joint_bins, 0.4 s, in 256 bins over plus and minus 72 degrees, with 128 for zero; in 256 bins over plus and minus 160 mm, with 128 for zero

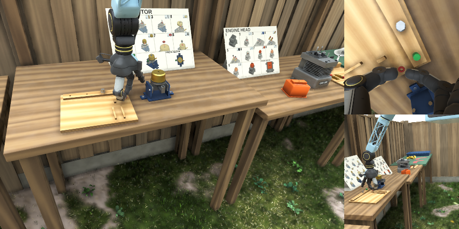R joints 34 84 21 72 -43 31 37, 756 -264 22, 1 0 -100, 87 -50 0, 14, tips 0 -20 158, 30 125 156, 0 17 160, -30 125 157. Torso joints 901. Camera -36 -156 503, 76 -30 -58, -31 -95 9

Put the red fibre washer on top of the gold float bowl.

128 129 128 127 128 128 128 19 128 128 128 128 128 128 128 126 128 128 128 128 128
